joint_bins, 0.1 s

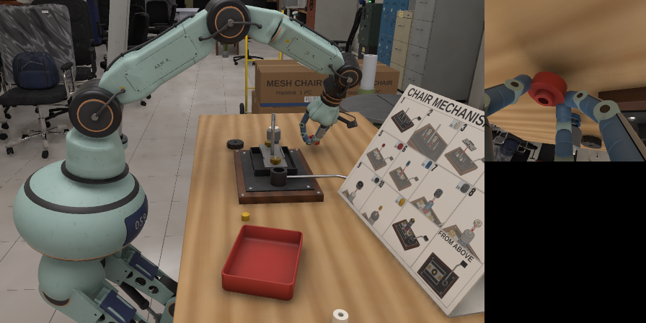R joints -20 42 67 21 75 145, 480 290 880, -34 30 -89, -68 -74 1, 25, tips 0 -49 146, 5 2 147, -6 1 147. Torso joints 194. Base. Camera 454 -907 1304, -14 91 -39, 99 15 0

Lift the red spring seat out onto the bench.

128 130 129 128 126 127 41 128 128 128 128 128 128 128 128 128 128 128 128 128
